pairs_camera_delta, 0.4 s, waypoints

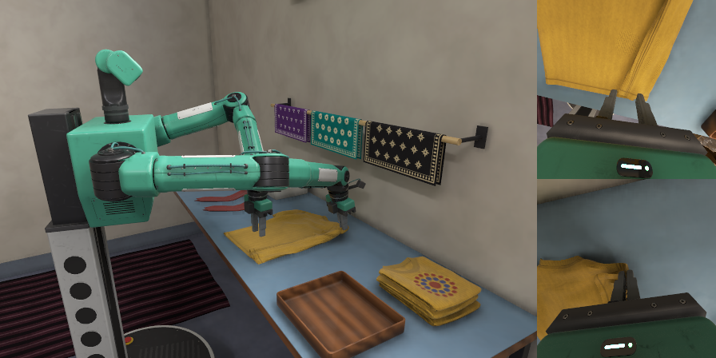R 278 173 1317, 21 89 41, 46 28 -85, 3. L -34 177 1228, 2 95 31, 55 25 -79, 36. Base. Camera 637, -3 -95 -31

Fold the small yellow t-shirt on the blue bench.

R: position x=+0 y=+1 z=+0 grip=-3 | L: position x=-6 y=+30 z=-42 rotation rx=-0.4 ry=+1.2 rz=+0.4 | base forward=+0 left=+0 turn_left=+0.0
